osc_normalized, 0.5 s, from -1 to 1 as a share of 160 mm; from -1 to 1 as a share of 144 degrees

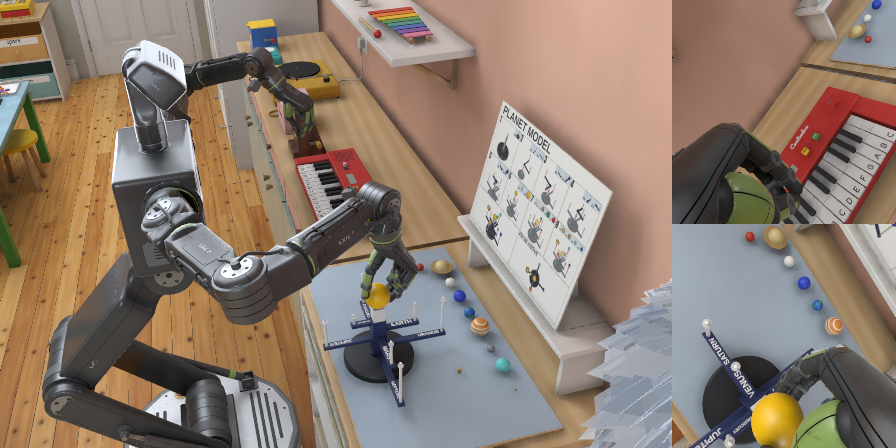R 413 -368 963, -43 -15 -89, 84 30 -45, 45, tips 15 16 124, 24 77 126, 6 77 125, -9 41 57, -21 40 52. L 390 312 1015, 0 0 -100, -91 42 0, 0, tips 15 -43 124, 24 -51 125, 5 -51 125, -10 -41 61, -22 -40 55. Base. Camera 134 -1364 1802, 17 82 -54, 97 -23 -5

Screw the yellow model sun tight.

[-0.001, -0.014, -0.002, 0.001, 0.000, -0.442, 0.37, 0.000, 0.000, 0.000, 0.000, 0.000, 0.000, 0.000, 0.000, 0.000, -0.003, 0.011, -0.011, -0.004, 0.010, -0.013, 0.000, 0.000, 0.000, 0.000, 0.000, 0.000, 0.99, 0.000, 0.000, 0.000, 0.000, 0.000, 0.000, 0.000, 0.000, 0.000, 0.000, 0.000, 0.000, 0.000, 0.000, 0.000, 0.000, 0.000, 0.000]
